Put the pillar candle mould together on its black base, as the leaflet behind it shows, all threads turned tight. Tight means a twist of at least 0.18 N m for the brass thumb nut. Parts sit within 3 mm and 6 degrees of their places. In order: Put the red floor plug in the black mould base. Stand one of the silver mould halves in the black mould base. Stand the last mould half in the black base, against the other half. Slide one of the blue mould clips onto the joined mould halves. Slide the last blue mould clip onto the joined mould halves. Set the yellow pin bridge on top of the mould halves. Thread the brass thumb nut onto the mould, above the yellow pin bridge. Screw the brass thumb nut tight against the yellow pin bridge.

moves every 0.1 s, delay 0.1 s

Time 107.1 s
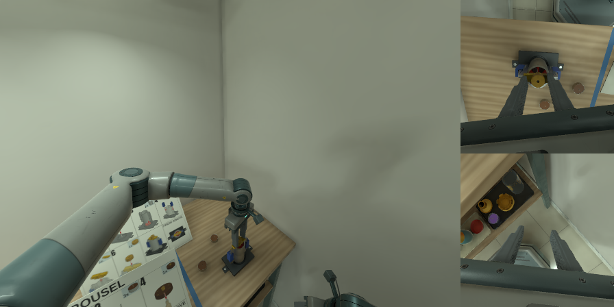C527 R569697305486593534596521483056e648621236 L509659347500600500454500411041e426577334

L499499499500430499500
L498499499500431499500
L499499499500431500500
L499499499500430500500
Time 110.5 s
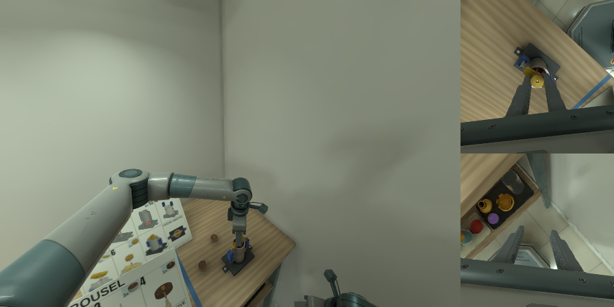C527 R569697306486593534596521483056e648621236 L509658347500600500470500405026e426576334

L500499500501571500500
L500499500501571500500
L500499500501571500500
L500499500501571500500
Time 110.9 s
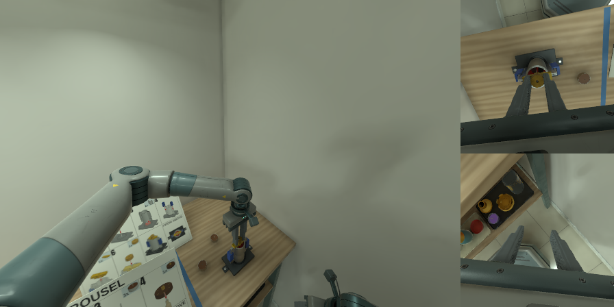C527 R569697306486593534596521483056e648621236 L509658347500600500409500459026e427574335

L500500500501571500500
L500500500501571500500
L500500500501571500500
L500500500501570500500
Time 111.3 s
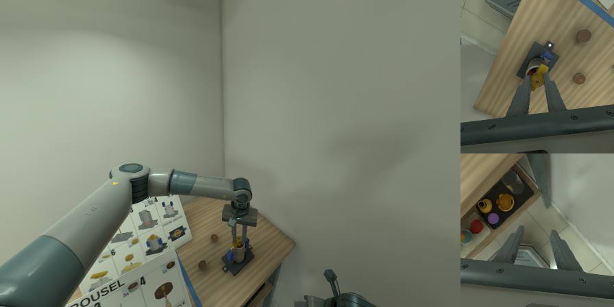C527 R569697306486593534596521483056e648621236 L509658347500600500405500531026e427573335

L500500500501565500500e503492501
L500500500501557500500
L500500500501540500500
hold
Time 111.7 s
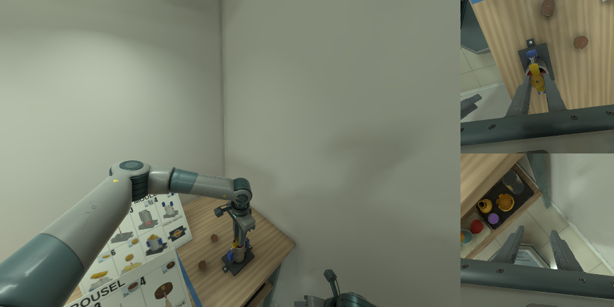C527 R569697306486593534596521483056e648621236 L509658347500600500461500592026e427570335

hold
hold
hold
L499499499500500500500
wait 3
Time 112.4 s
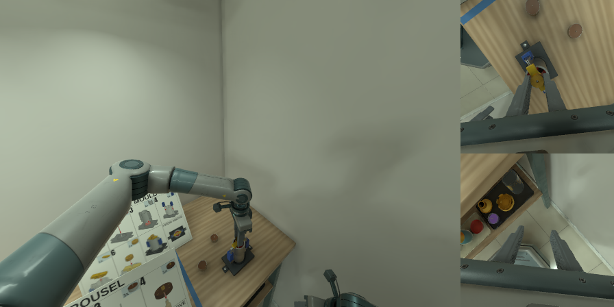C527 R569697306486593534596521483056e648621236 L509658347500600500471500596026e427570335

L499499499500500500515
hold
hold
hold
L499499499500497500500
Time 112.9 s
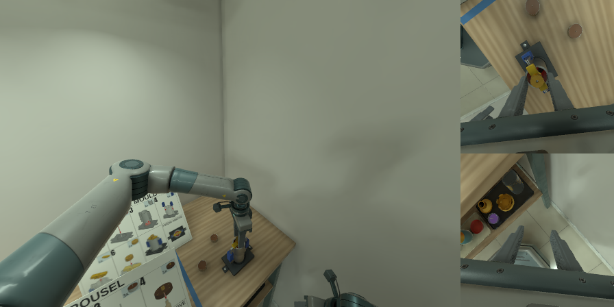C527 R569697305486593534596521483056e648621236 L509658347500600500471500596041e427570335

L500499500501483499500
L500500500501466499500
L500500499500449499500
L499500499500438500500
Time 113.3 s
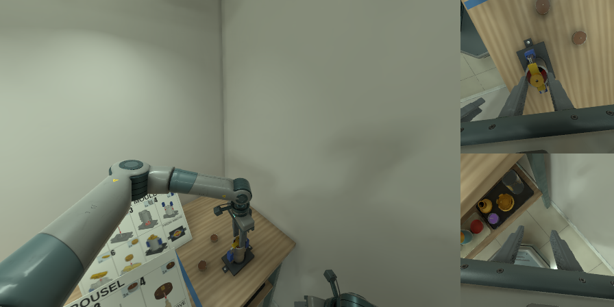C527 R569697305486593534596521483056e648621236 L509658347501600501448500586041e427570335

L499499499500432500500
L499499500500431500500
L499499499500430499500
L499499499500430499500e498506499
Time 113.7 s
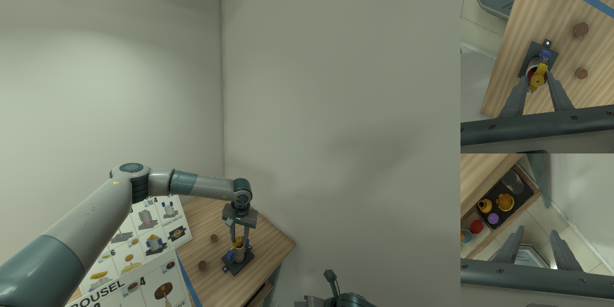C527 R569697305486593534596521483056e648621236 L509658347500600501401500512041e427573335

L498499498500430499500
L499499499500431500500
L499499499499431500500
L499499500500430499500
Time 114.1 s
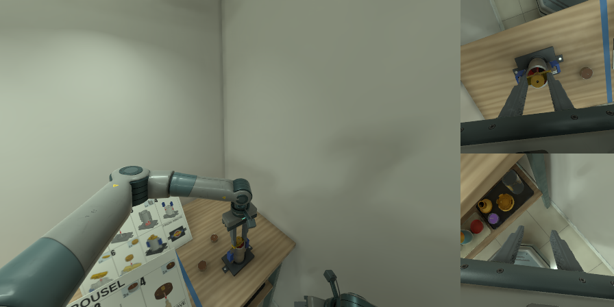C527 R569697306486593534596521483056e648621236 L509658347500600501419500442041e426575334

L499499499500430499500
L499499499500430499500e499507499
L499499499500430500500
L499499499500430500500
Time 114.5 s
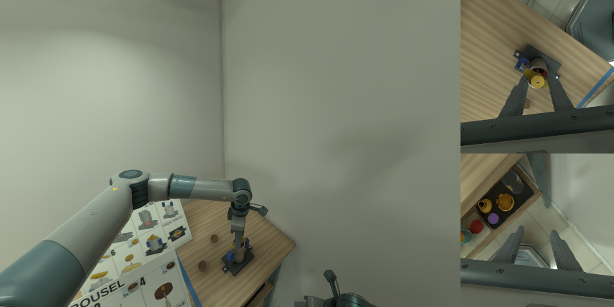C527 R569697305486593534596521483056e648621236 L509658347500600500490500401041e426578334

L499499499500431500500
L499500499500431499500
L499500499500431499500
L499499499500430500500
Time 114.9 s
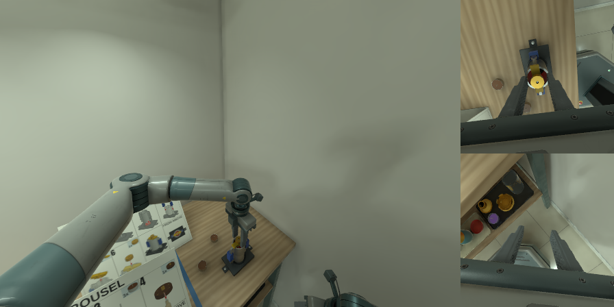C527 R569697305486593534596521483056e648621236 L509658347501600500575500434041e425582333

L499499499500430500500
L499499499500430500500e500510498
L499499499500430500500
L499499499500432500500
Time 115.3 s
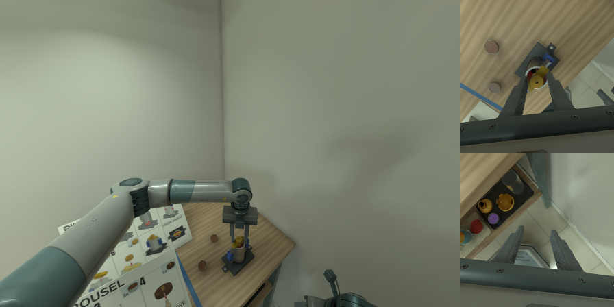C527 R569697305486593534596521483056e648621236 L509658347500600500600500501041e425585333

L499499499500438500500
L499499499500449500500
L499499499500468500500
L499500499500485500460
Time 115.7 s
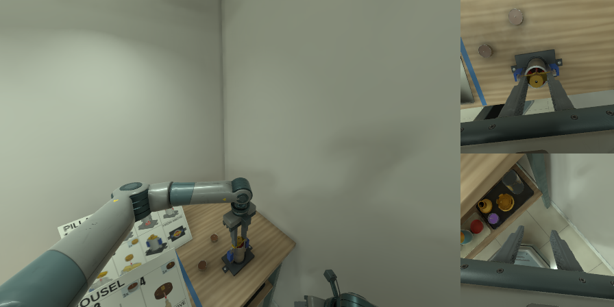C527 R569697306486593534596521483056e648621236 L509658347500600500572500569041e425589332

hold
L499499499
hold
L500499500501504499500
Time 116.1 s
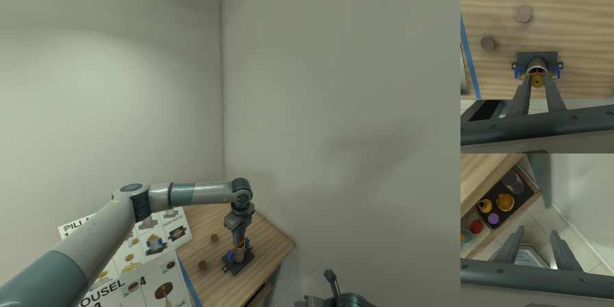C527 R569697306486593534596521483056e648621236 L509658347500600500569500572026e426589332

L500499500501517499500
L500499500501534499500
L500499500501551499500
L500499500501561499500
